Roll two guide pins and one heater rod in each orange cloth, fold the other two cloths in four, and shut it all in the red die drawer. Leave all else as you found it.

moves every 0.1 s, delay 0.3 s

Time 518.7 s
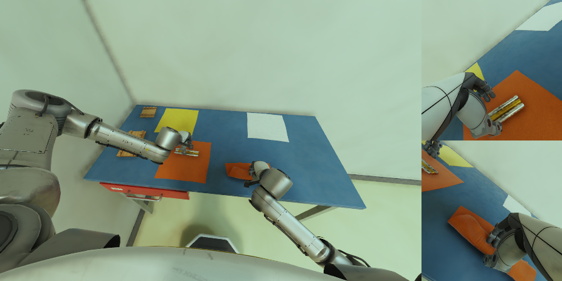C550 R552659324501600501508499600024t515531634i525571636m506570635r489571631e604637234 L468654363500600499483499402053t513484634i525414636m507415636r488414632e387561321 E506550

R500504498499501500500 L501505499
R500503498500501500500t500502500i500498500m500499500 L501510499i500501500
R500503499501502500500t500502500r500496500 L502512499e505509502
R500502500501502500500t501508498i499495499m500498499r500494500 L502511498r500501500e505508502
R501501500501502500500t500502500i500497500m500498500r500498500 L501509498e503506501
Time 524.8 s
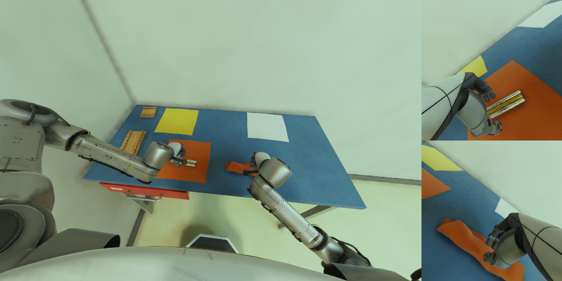C550 R553653331501600506515494599014t516535635i525565635m506566635r489566631e601638241 L461653343501600499490499400050t513482634i525416636m507416635r488416632e379563314 E506550

R501508498 L482500492t500495499i500503499m500501500r500501500
R501507498 L482500491t500501500i500501500
R500506499 L482501490t500501500i499500500e489493487
R500505499 L482502490t500502500i500499500m500501500r500501500e491493488
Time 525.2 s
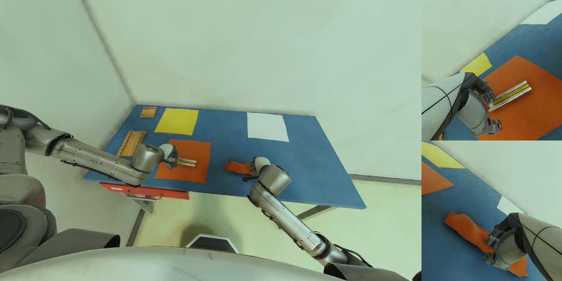C550 R553656328501600505515494599014t516535635i525565635m506566635r489566631e602638237 L453652340501600499490499400046t514480634i525418636m507417635r488416632e372560307 E506550

L482503491
R501503500i500503501 L483504492t500499500i500501500r500501500
R501502502m500501501 L486504493t500496500i500502500
R501502504i501505502 L490504494t500499500i500501500
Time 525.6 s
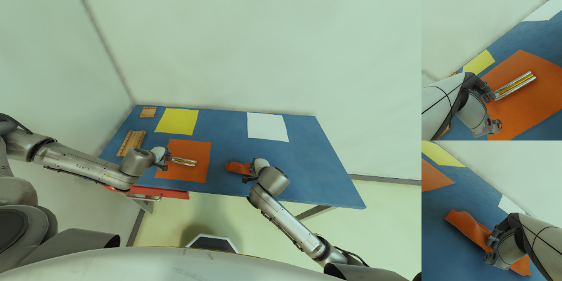C550 R553659328501600506515494599013t516535635i525563635m506565635r489566631e602638236 L445653336501600499490499400046t514480634i524419635m507418635r488417632e366557301 E506550

R502502506 L493505496t500495500i500502500m500502500
R502502507i501506502 L497506497t500501500i500499500m500501500
R502502508m500502502 L499507499
R503501509i501506502m500503502 L500508499
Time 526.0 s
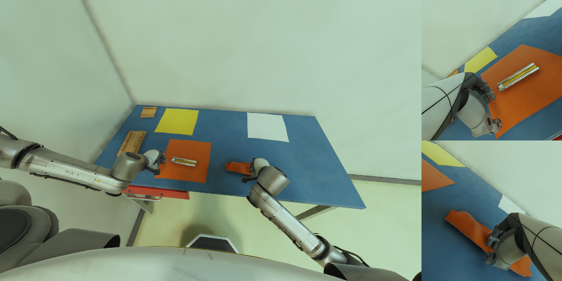C550 R553659329501600506515494599013t516535635i524563634m506564634r489566631e602638237 L439655334501600499490499400042t514478634i525420635m507419635r488418632e363557296 E506550

R503501510
R502501510 Lt500501500
R502501509
R502501510i500502500
